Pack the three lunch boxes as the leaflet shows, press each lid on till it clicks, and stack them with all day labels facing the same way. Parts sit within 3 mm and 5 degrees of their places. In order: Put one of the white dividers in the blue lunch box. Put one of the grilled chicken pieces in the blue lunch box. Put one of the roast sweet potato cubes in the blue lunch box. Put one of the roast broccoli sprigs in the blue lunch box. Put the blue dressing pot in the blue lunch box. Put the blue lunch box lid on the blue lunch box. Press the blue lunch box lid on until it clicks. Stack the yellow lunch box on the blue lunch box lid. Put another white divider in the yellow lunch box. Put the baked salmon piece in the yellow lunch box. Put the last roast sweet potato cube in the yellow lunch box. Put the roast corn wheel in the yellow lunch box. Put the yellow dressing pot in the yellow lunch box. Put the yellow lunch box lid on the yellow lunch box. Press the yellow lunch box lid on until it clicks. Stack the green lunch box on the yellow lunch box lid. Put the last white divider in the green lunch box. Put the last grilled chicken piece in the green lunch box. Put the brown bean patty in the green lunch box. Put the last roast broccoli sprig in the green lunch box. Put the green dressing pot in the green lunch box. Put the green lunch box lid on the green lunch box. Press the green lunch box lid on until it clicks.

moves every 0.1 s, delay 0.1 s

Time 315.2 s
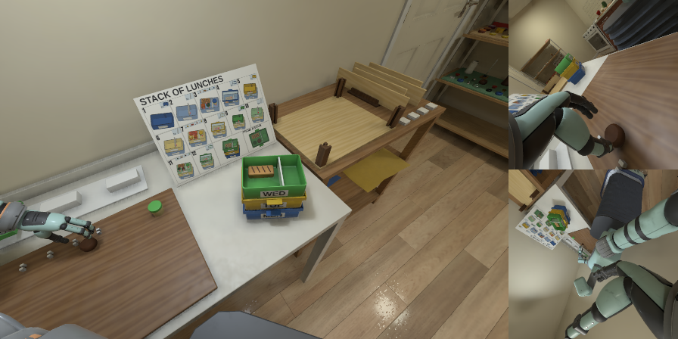C548 R613488216431459559442580488081t513490603i518589604m503590605e620545174 L380628304511599503403511478050t513492604i520430605m505430605e370582232 E516542

L500499500
hold
hold
L499499499
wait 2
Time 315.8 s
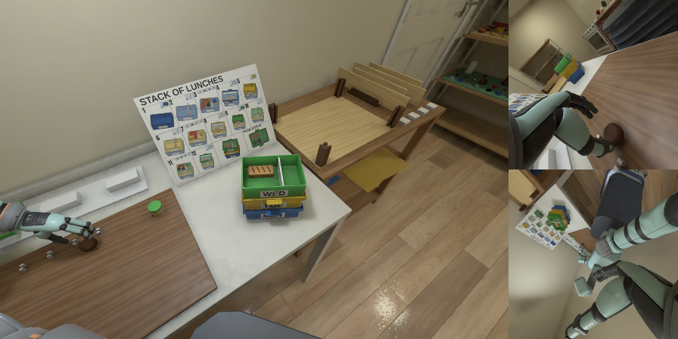C548 R613488216431459559442580488081t513490603i518589604m503590605e620545174 L380629304511599502403511478050t513492604i520430605m505430605e370582232 E516542

L500507501
L500514501
L500516501
L500515500
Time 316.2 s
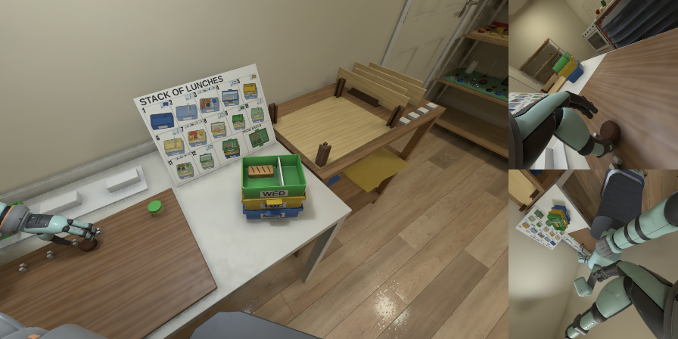C548 R613488216431459559442580488081t513490603i518589604m503590605e620545174 L380632304511599502403511478050t513492604i520430605m505430605e371584232 E516542

L500512499
L500508500
L500504500
hold
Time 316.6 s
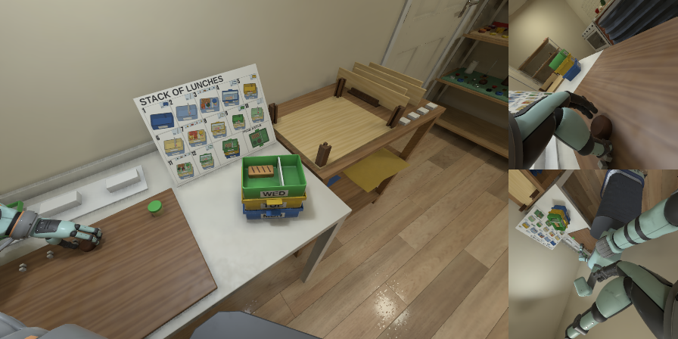C548 R613488216431459559442580488081t513490603i518589604m503590605e620545174 L380638304511599502403511478050t513492604i520430605m505430605e372587233 E516542

hold
Lt500497500i500503500m500503500
Lt500491500i500509500m500508500
Lt500498500i500503500m500503500
Lt500494500i500502500m500502500
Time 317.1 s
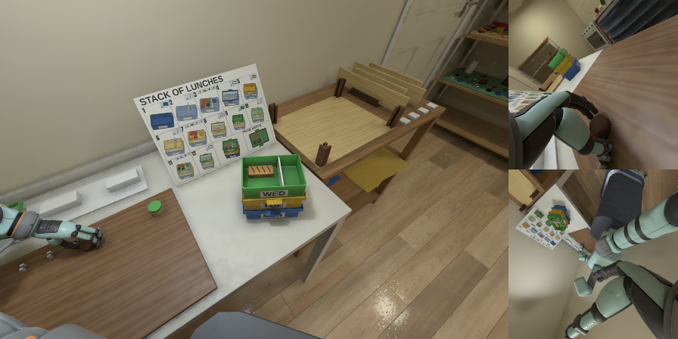C548 R613488216431459559442580488081t513490603i518589604m503590605e620545174 L380638304511599502403511478044t513489604i520433605m505433605e372587233 E516542

Lt500499500i500502500m500502500
Lt500496500i500505500m500505500
Lt500496500m500505500
Lt500496500i500505500m500505500
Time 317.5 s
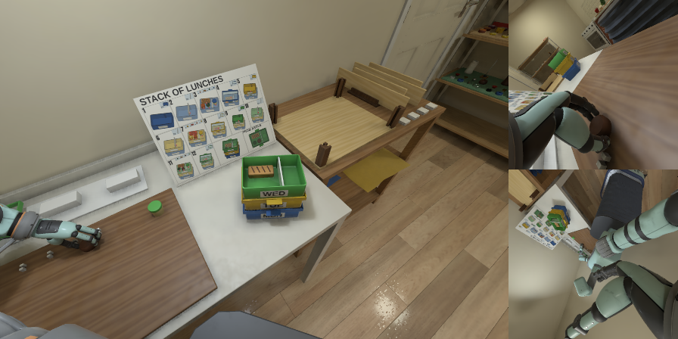C548 R613488216431459559442580488081t513490603i518589604m503590605e620545174 L380638304511599502403511478035t513485605i520437605m505437605e372587233 E516542

Li500501500m500501500
Lt501492499i500503500m500503499
Lt501487497i499504499m500505498
Li499505499
Lt501487497i499508498m500507498
hold
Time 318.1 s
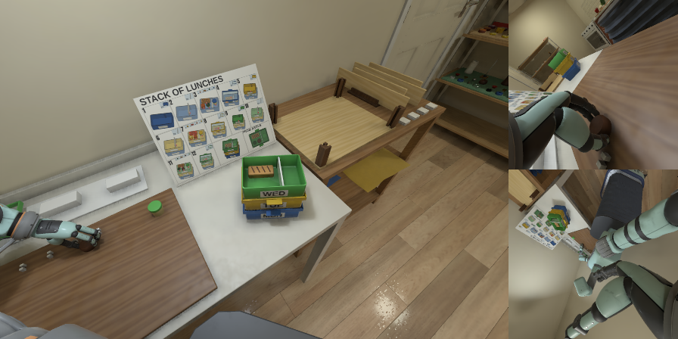C548 R613488216431459559442580488081t513490603i518589604m503590605e620545174 L380638304511599502403511478032t513483604i520438605m505439605e372587233 E516542

hold
L501488500
L505477501500501501500
L518474504500504501500
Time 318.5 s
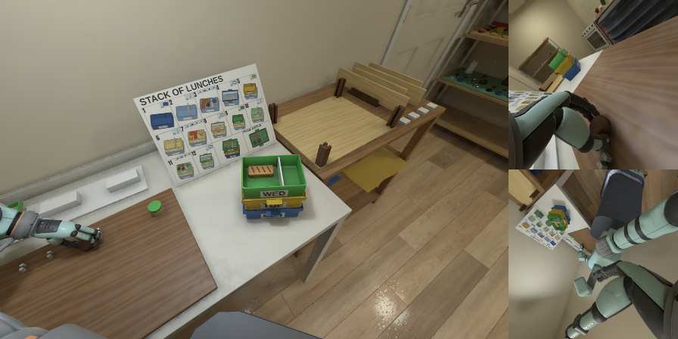C548 R613488216431459559442580488081t513490603i518589604m503590605e620545174 L380636304511599503403511478031t513483604i520439605m506439605e372586233 E516542

L532475508500506500500
L541478510500507499500
L547481511500508499500
L548482512500509499500
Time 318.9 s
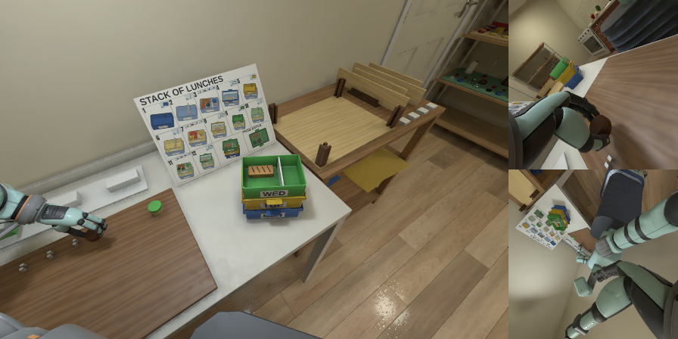C548 R613488216431459559442580488081t513490603i518589604m503590605e620545174 L392626308510600502402510486031t513483604i520439605m506439605e370581235 E516542

L548482512500508499500e499498524
L549483512500508499500e501500528
L548483512500508499500
L548482511500508499500
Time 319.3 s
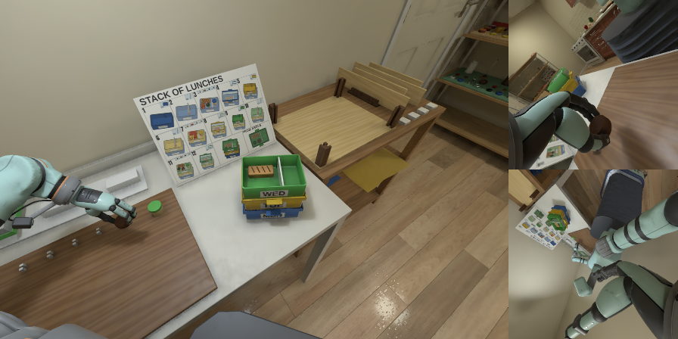C548 R613488216431459559442580488081t513490603i518589604m503590605e620545174 L414619313510600500400510498031t513483604i520439605m506439605e369580245 E516542

L548482511500508499500
L549482512500508499500
L548482512501508499500
L548482512501508499500e516501544
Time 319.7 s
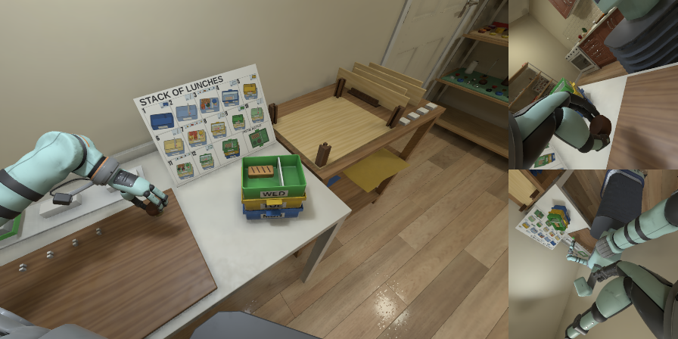C548 R613488216431459559442580488081t513490603i518589604m503590605e620545174 L435612318509600498401510510031t513483604i520439605m506439605e371577262 E516542

L548482512500508499500e521504545
L548482511500508499500
L548482511501508499500
L549482511501508499500
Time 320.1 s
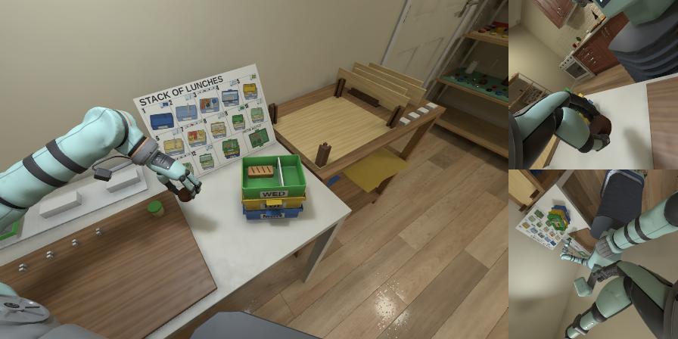C548 R613488216431459559442580488081t513490603i518589604m503590605e619545174 L456605323509600497403509523031t513483604i520439605m506439605e380577282 E516542

L549481512500508499500
L548482512500508499500
L548483511501508499500
L548483511501508499500
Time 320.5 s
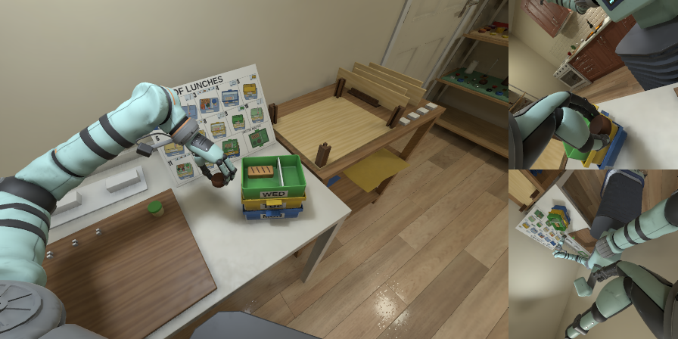C548 R613489216431459559442580488081t513490603i518589604m503590605e619545174 L477598328509600496407510535031t513483604i520439605m506439605e396577300 E516542

L546485511501508499500
L540495509501507499500e543503520
L531505507501505499500
L518511504501503499500
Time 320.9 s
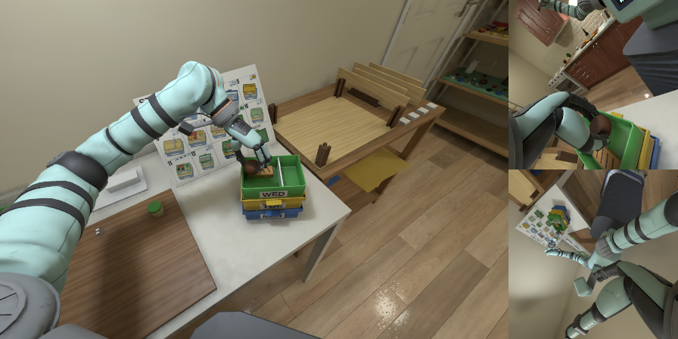C548 R613489216431459559441580488081t513490603i518589604m503590605e619545174 L496594332508600495412510546031t513483604i520439605m506439605e415576312 E516542

L507512501
L501507499t500487498i500506499
hold
hold
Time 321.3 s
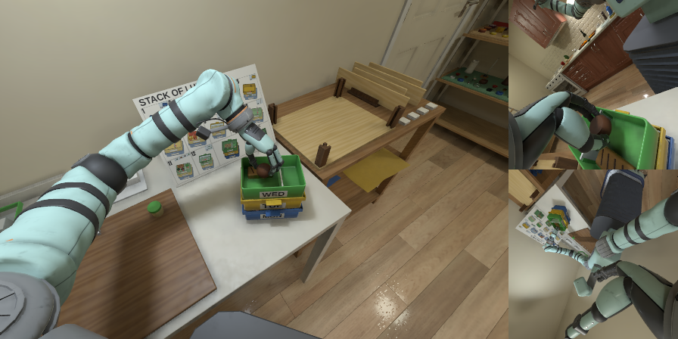C548 R613489216431459559442580488081t513490603i518589604m503590605e619545174 L502598333509599495413510548031t513483604i520439605m506439605e420580313 E516542

hold
L499499500
hold
hold
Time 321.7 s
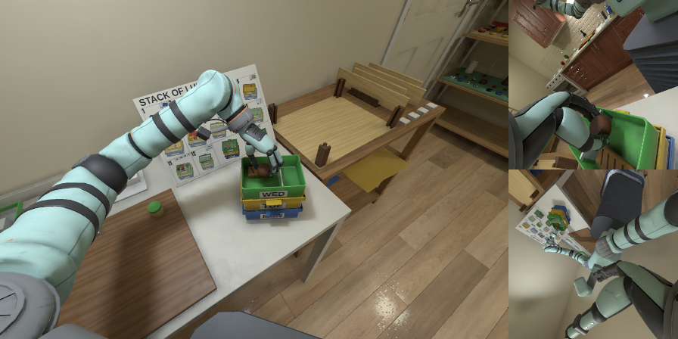C548 R613489216431459559441580488081t513490603i518589604m503590605e619545174 L502599334509599495413510548031t512483605i521440605m506439605e420580313 E516542

L498498499
hold
hold
hold
L498506499
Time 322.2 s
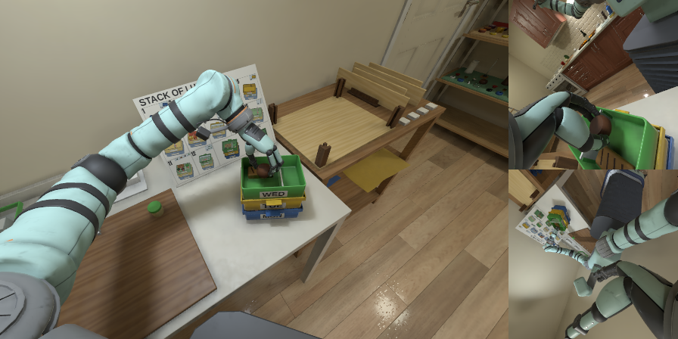C548 R613489216431459559442580488081t513490603i518589604m503590605e619545174 L502598334509599495413510548031t512483605i521440605m506439605e420580313 E516542

L498513499
L498519499
L498522500
L499519499
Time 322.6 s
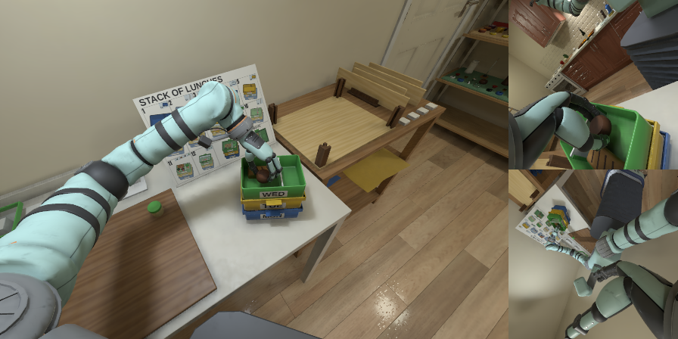C548 R613489216431459559442580488081t513490603i518589604m503590605e619545174 L501605334509599495413510548031t512483605i521440605m506439605e420583312 E516542

L499514499
L499510499
L499507499t501490498i499505499m500505499
L499503499t500497500i500502500m500502500
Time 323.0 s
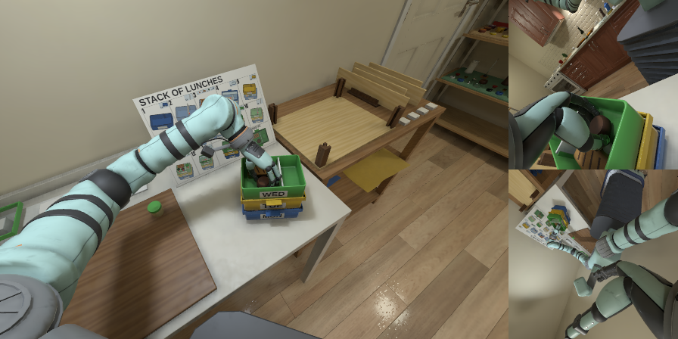C548 R613489216431459559442580488081t513490603i518589604m503590605e619545174 L501612334509599495413510548031t512483605i521440605m506439605e420587310 E516542

Lt500501500i500499500m500499500
Lt500501500i500499500m500499500
Lt500501500i500498500m500498500
Lt500502500i500497500m500498500
Lt500504500i500496500m500496500
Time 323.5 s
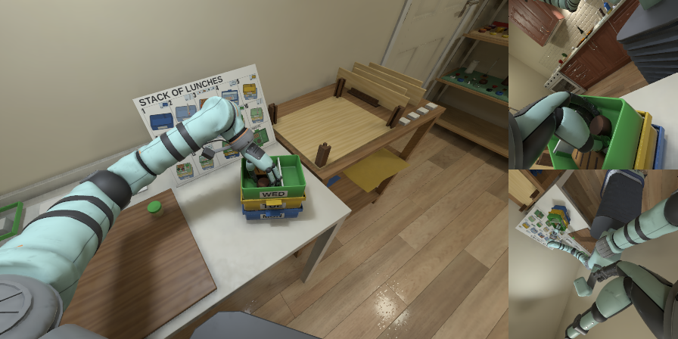C548 R613489216431459559442580488081t513490603i518589604m503590605e619545174 L501613333509599495413510548035t512485605i521438605m506437606e420588309 E516542

hold
Lt500502500
hold
L499499500499500499500
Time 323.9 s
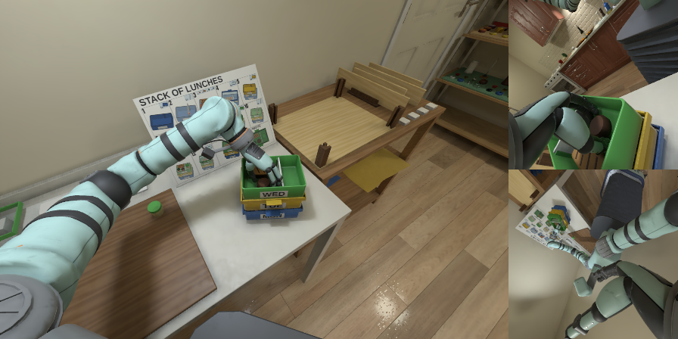C548 R613489216431459559442580488081t513490603i518589604m503590605e619545174 L501613334509599495413510548042t512489605i521434605m506434606e420588309 E516542

L498497500496500493500
L497495500493500487500m500499499
L497495500492500485500
L498495500492500485500t500499500
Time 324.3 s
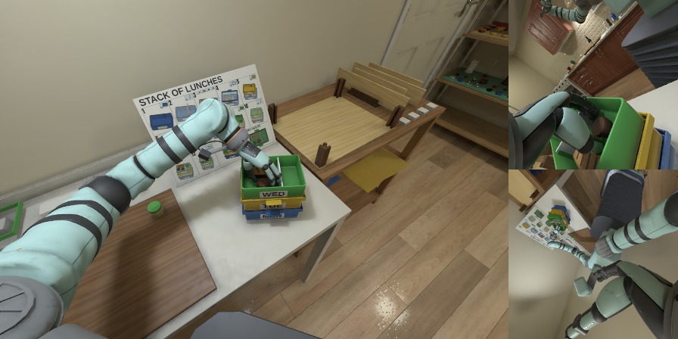C548 R613489216431459559441580488081t513490603i518589604m503590605e619545174 L501611334522597488415525547042t512489605i521434605m506433605e419590308 E516542

L499495500492500485500i499500500m499500500
L500496499492500485500
L501496498492500484500
L501496498492500485500
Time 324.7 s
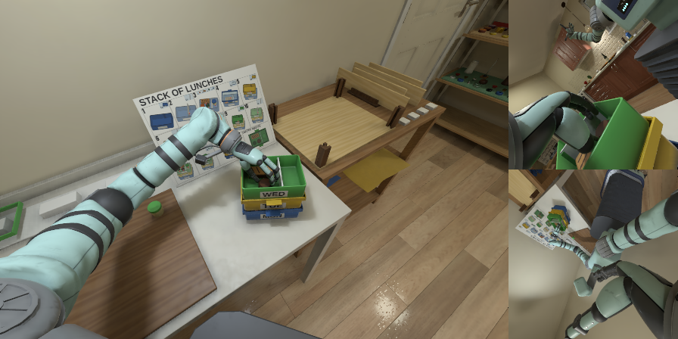C548 R613489216431459559442580488081t513490603i518589604m503590605e619545174 L502610333543587477424549542042t512488605i520434605m505433605e419596304 E516542

L501497498495500491500
L501499498
hold
hold
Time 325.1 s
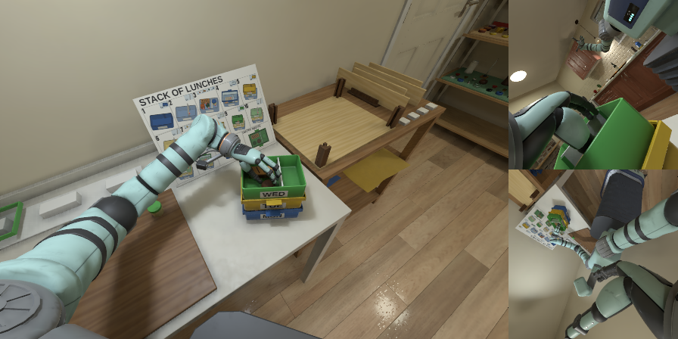C548 R613489216431459559442580488081t513490603i518589604m503590605e619545174 L503609332552580471430560539042t512488605i520434605m505433605e420600302 E516542

L497498500
L496496501
L496486501
L498477500500500501500
L500480499503500506500
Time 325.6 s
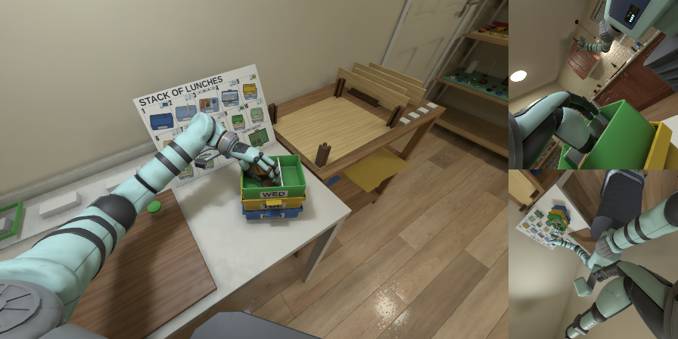C548 R613489216431459559442580488081t513490603i518589604m503590605e619545174 L502606333552580471430559539042t512488605i520434605m505433605e420598302 E516542

L500487498506500511500
L500490498508500514500
L500491498509500515500
L501491498509500515500
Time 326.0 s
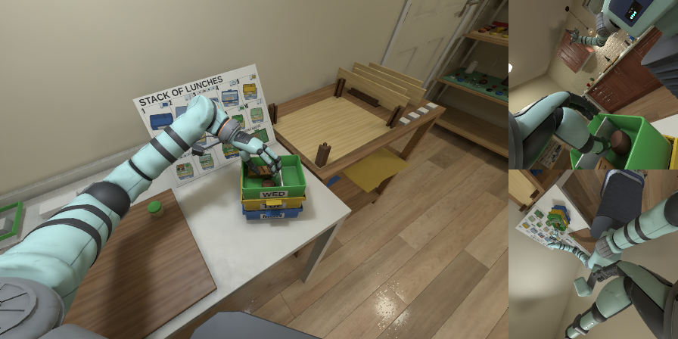C548 R613489216431459559441580488081t513490603i518589604m503590605e619545174 L503600333540589478422545543042t512488605i520434605m505433605e418591307 E516542

L501491498508500515500
L501491498508500515500
L501491498509500515500
L500491498509500515500
